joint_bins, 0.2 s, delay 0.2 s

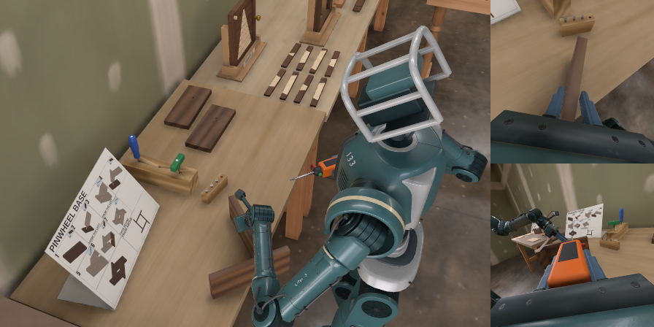R joints -57 6 28 123 -54 65 -110, 212 -235 976, 72 69 -1, 69 -72 0, 42. L joints 35 36 -65 116 34 -63 -156, 416 37 913, 39 -43 -81, -72 -69 2, 30. Torso joints 495. Base. Camera 22 1015 2240, 26 -65 -71, -93 -36 -2

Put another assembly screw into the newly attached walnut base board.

128 128 128 128 128 128 128 73 139 109 135 114 130 117 128 69 129 128 128 128
